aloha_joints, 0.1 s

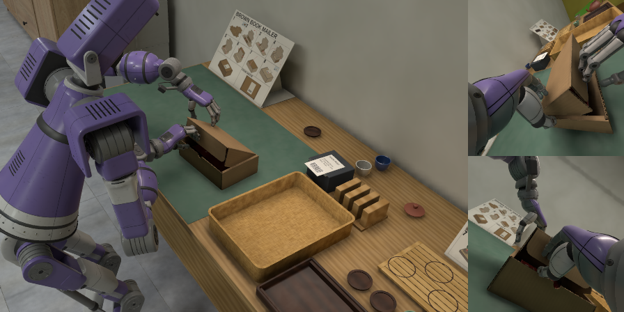R joints 30 14 -62 122 -67 -63 66, 426 46 906, 77 8 -63, 63 6 77, 25, tips 15 26 124, 21 66 126, 4 66 125, -12 68 121. L joints 81 52 -60 106 78 -49 -12, 526 110 915, 10 -15 -98, -55 82 -18, 51, tips 15 -14 124, 20 -81 126, 4 -80 125, -13 -80 122. Torso joints 421. Base. Camera -262 -1156 1894, 47 64 -60, 82 -57 4
[1.408, 0.914, -1.052, 1.853, 1.364, -0.851, -0.206, 0.54, 0.015, -0.014, 0.124, 0.020, -0.081, 0.126, 0.004, -0.080, 0.125, -0.013, -0.080, 0.122, 0.515, 0.250, -1.087, 2.133, -1.165, -1.108, 1.147, 0.26, 0.015, 0.026, 0.124, 0.021, 0.066, 0.126, 0.004, 0.066, 0.125, -0.012, 0.068, 0.121, 0.421, 0.000, 0.000, 0.000]

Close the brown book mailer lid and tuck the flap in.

[1.396, 0.916, -1.058, 1.860, 1.358, -0.847, -0.207, 0.52, 0.015, -0.014, 0.124, 0.022, -0.076, 0.125, 0.004, -0.080, 0.125, -0.012, -0.080, 0.121, 0.516, 0.252, -1.096, 2.120, -1.153, -1.127, 1.160, 0.28, 0.015, 0.027, 0.124, 0.021, 0.068, 0.126, 0.003, 0.068, 0.126, -0.012, 0.067, 0.121, 0.421, 0.000, 0.000, 0.000]
